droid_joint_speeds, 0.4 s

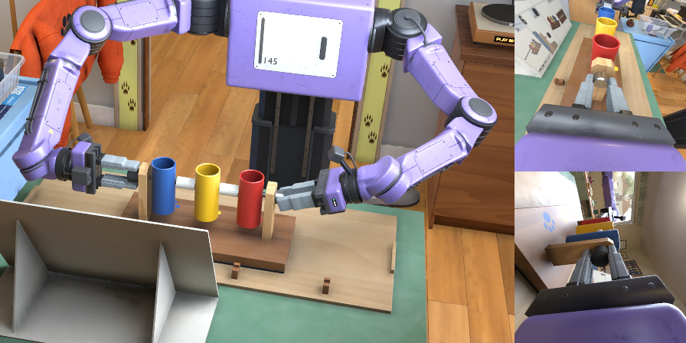R joints 96 53 43 62 61 -107 -2, 556 -288 133, 5 100 0, -4 0 100, 31. L joints 65 38 111 79 114 69 -93, 569 29 132, -5 -92 -38, -100 5 0, 27. Torso joints 766. Base. Camera 1998 94 1066, -85 -7 -52, -13 99 7

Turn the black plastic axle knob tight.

[0.06, -0.08, -0.20, -0.01, 0.18, -0.05, 2.01, 0.75, -0.02, -0.01, 0.00, -0.01, 0.00, 0.00, -0.02, 0.82, 0.011, 0.000, 0.000, 0.000]
